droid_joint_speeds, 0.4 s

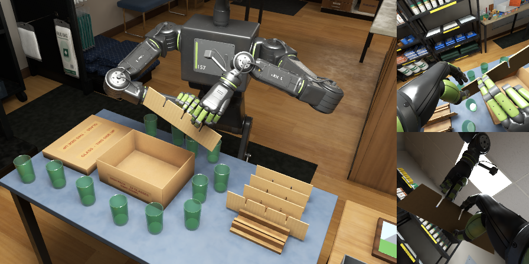R joints 76 18 -119 124 -61 -110 73, 456 2 325, 100 -5 -1, 3 37 93, 61, tips 15 9 124, 24 83 125, 7 86 126, -10 42 58, -22 41 53. L joints 86 44 -66 122 66 -78 76, 480 66 343, 2 -37 -93, -99 12 -7, 20, tips 15 -30 124, 24 -64 125, 7 -64 125, -10 -40 66, -22 -39 59. Torso joints 465. Base. Camera 1361 344 981, -77 -24 -60, -33 95 3

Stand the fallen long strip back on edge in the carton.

[0.00, 0.00, 0.00, 0.00, 0.00, 0.00, 0.00, 0.51, 0.000, 0.000, 0.000, 0.000, 0.000, 0.000, 0.000, 0.000, 0.000, 0.000, 0.000, 0.000, 0.000, 0.000, 0.000, -0.02, -0.01, -0.01, 0.01, -0.03, 0.01, 0.01, 0.94, 0.000, -0.011, 0.000, 0.000, 0.013, 0.000, 0.000, 0.017, 0.000, 0.000, 0.000, 0.000, 0.000, 0.000, 0.000, 0.000, 0.000, 0.000, 0.000]
